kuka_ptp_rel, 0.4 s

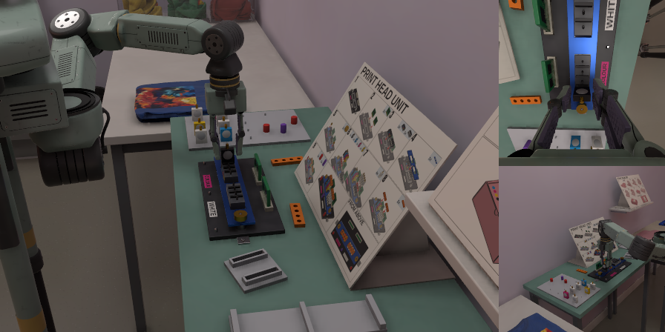R joints -84 110 72 128 64 90 55, 563 82 85, 1 0 -100, -97 23 -1, 37. Torso joints 617. Base. Camera 182 -994 644, 33 82 -47, 93 -38 -1

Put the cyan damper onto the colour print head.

PTP_REL {A1 -1.75, A2 0.18, A3 -2.44, A4 -5.61, A5 -1.62, A6 4.62, A7 5.83}
GRIP(39.9)
